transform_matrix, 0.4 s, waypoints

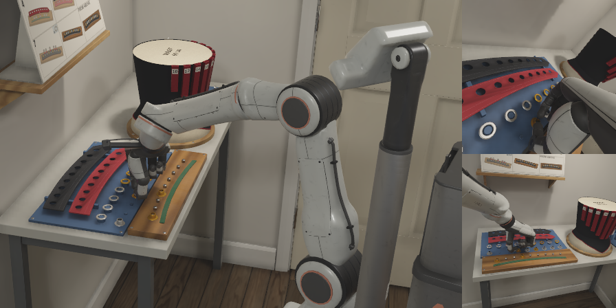R 647 -176 8, 0 0 -100, 67 -74 0, 2, tips 24 49 155, 25 84 157, 9 61 105, -14 57 94, -30 55 84. Base. Camera -259 1199 955, 38 -81 -45, -89 -45 6
matrix: 0.738 0.675 0.002 0.647 0.675 -0.738 -0.002 -0.176 0.000 0.003 -1.000 0.008; gripper: 0.002; thumb: 0.024 0.049 0.155; index: 0.025 0.084 0.157; middle: 0.009 0.061 0.105; ring: -0.014 0.057 0.094; little: -0.030 0.055 0.084
base: 0.000 0.000 0.000

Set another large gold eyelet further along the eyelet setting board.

matrix: 0.738 0.675 0.004 0.647 0.675 -0.738 -0.002 -0.177 0.001 0.005 -1.000 0.006; gripper: 0.000; thumb: 0.024 0.054 0.154; index: 0.026 0.076 0.157; middle: 0.009 0.062 0.105; ring: -0.014 0.057 0.093
